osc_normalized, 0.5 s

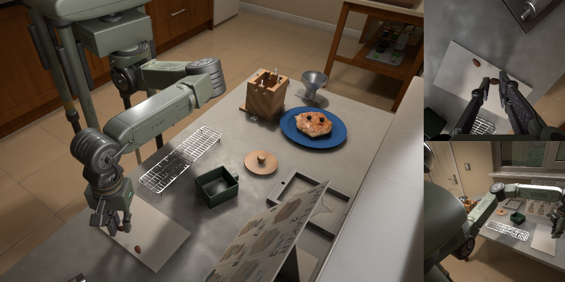R 644 -328 63, 0 0 -100, -75 -66 0, 18. Base. Camera 1089 -464 711, -53 52 -67, 69 72 1

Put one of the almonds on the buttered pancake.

[0.003, 0.039, 0.052, 0.000, 0.000, 0.000, 0.73, 0.000, 0.000, 0.000]
